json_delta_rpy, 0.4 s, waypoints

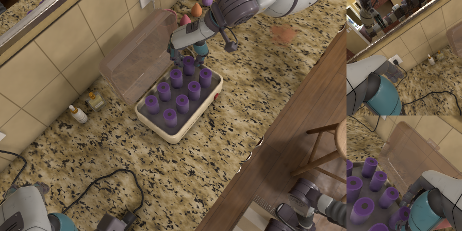R 731 -68 110, 0 0 -100, 86 50 0, 28, tips 22 31 153, 30 80 155, 5 80 154. L 605 435 330, 0 0 -100, -100 0 0, 119, tips 21 14 152, 30 -130 154, 6 -130 154. Camera 424 309 806, 30 -27 -92, -77 -63 -7

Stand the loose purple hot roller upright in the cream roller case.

{"right": {"position": {"x": 0.0, "y": 0.0, "z": -7.0}, "rotation": {"roll": 0.1, "pitch": 0.2, "yaw": 0.0}, "grip": 0.11, "thumb": {"thumb_x": 0.9, "thumb_y": 10.5, "thumb_z": -2.0}, "index": {"index_x": 0.0, "index_y": -6.3, "index_z": -2.1}, "middle": {"middle_x": 0.4, "middle_y": -2.8, "middle_z": -1.0}}, "left": {"position": {"x": 0.3, "y": 0.1, "z": 0.0}}}
